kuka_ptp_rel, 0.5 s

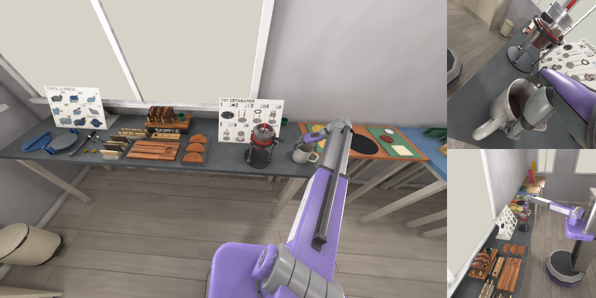R joints 30 89 261 34 -104 -110, 686 -260 87, -1 0 -100, 10 100 0, 93, tips 14 -6 122, 21 107 118, 4 98 124, -12 95 120, -28 94 102. Torso joints 662. Base. Head 5 48. Camera 35 176 780, 67 6 -74, 9 -100 0

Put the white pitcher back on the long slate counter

PTP_REL {A1 0.04, A2 0.60, A3 -1.2, A4 0.02, A5 -0.27, A6 0.13}
SET_thumb({thumb_x 0.0, thumb_y -14.6, thumb_z -1.7})
SET_index({index_x 1.1, index_y 10.9, index_z -5.5})
SET_middle({middle_x -0.2, middle_y 9.3, middle_z -1.0})
SET_ring({ring_x -0.9, ring_y 6.1, ring_z 0.2})
SET_little({little_x -0.1, little_y 4.5, little_z -2.1})
